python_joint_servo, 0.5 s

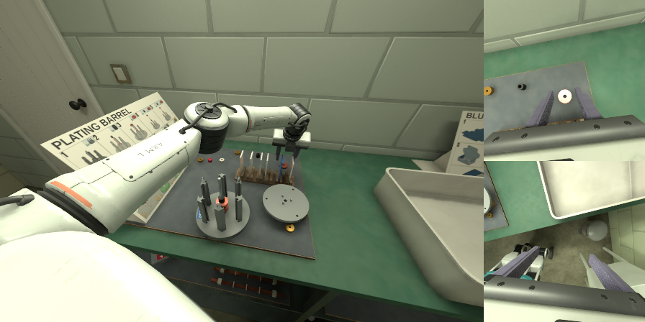R joints -12 130 27 103 -49 91 -153, 384 -348 289, 0 0 -100, 0 -100 0, 128. L joints 92 9 -110 37 -92 65 -128, 732 189 58, 38 13 -91, 33 -94 0, 55. Torso joints 368. Head 32 38. Camera 143 46 489, 67 42 -62, 53 -85 0
right.servo_j([-0.204, 2.276, 0.467, 1.796, -0.858, 1.580, -2.669])
right.gripper.move(0.128)
left.servo_j([1.614, 0.154, -1.914, 0.651, -1.601, 1.126, -2.235])
left.gripper.move(0.055)
torso.move(0.368)
head.move(0.562, 0.663)

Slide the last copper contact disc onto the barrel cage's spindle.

left.servo_j([1.575, 0.150, -1.924, 0.643, -1.616, 1.089, -2.222])
